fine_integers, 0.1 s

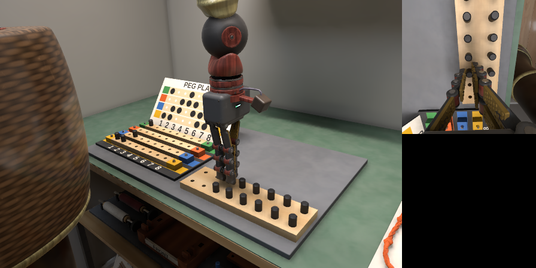R 308 -358 54, 0 -1 -100, -96 26 0, 11. Camera -222 -579 386, 81 43 -39, 45 -89 -6
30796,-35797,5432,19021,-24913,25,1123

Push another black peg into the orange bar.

30867,-35670,7208,19019,-24914,26,41
